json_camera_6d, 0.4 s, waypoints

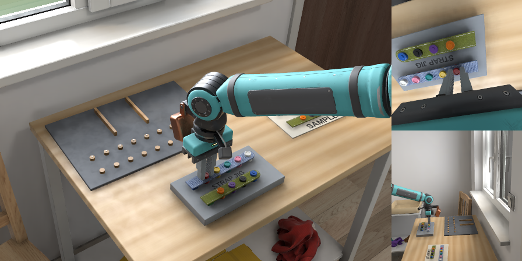R 23 99 1242, -4 77 64, -80 36 -48, 15. Base. Camera 923, 4 -77 -64
{"arm": {"position": [0.023, 0.099, 1.242], "rotation": [0.596, 0.535, -0.599, -0.802, 0.355, -0.480], "gripper": 0.015}, "base": [0.000, 0.000, 0.000]}

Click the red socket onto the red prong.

{"arm": {"position": [0.024, 0.097, 1.239], "rotation": [0.595, 0.536, -0.599, -0.802, 0.354, -0.480], "gripper": 0.000}, "base": [0.000, 0.000, 0.000]}
